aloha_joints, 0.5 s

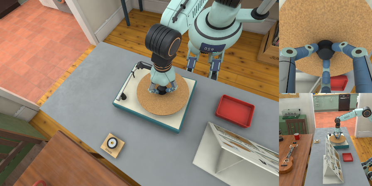R joints 26 31 74 5 66 -165, 514 -249 121, 0 0 -100, -74 68 0, 34, tips 0 -26 145, 23 11 146, -19 13 146. Torso joints 155. Base. Camera 797 -198 625, -42 -25 -87, -26 95 -15
[0.452, 0.533, 1.283, 0.093, 1.147, -2.881, 0.24, 0.000, -0.026, 0.145, 0.023, 0.011, 0.146, -0.019, 0.013, 0.146, 0.155, 0.000, 0.000, 0.000]

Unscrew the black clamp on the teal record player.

[0.453, 0.532, 1.282, 0.093, 1.148, -2.759, 0.34, 0.000, -0.031, 0.146, 0.028, 0.015, 0.147, -0.028, 0.015, 0.146, 0.155, 0.000, 0.000, 0.000]
